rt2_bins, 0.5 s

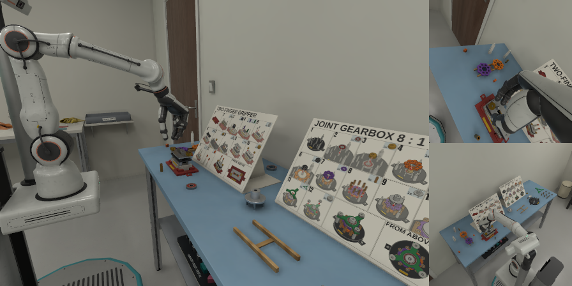R 508 8 143, -14 -12 -98, 89 43 -18, 33, tips 21 39 177, 34 94 178, 9 93 178, -14 57 94, -30 56 85. Base. Camera 232 -1001 387, 43 86 -26, 89 -45 -1

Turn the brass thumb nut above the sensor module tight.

0 131 130 117 140 116 247 192 128 128 128 128 128 128 128 128 128 128 128 128 128 128 128 128 128 128
